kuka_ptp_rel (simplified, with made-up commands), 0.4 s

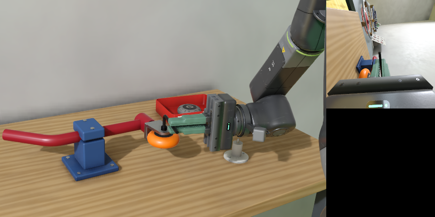R joints 16 34 104 87 92 131, 445 117 135, 21 98 0, 1 0 100, 6. Torso joints 380. Base. Camera -215 488 476, 82 -43 -37, -45 -89 4

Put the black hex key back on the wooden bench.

PTP_REL {A1 0.01, A2 -0.27, A3 -0.06, A4 0.01, A5 0.03, A6 0.32}
GRIP(0.4)
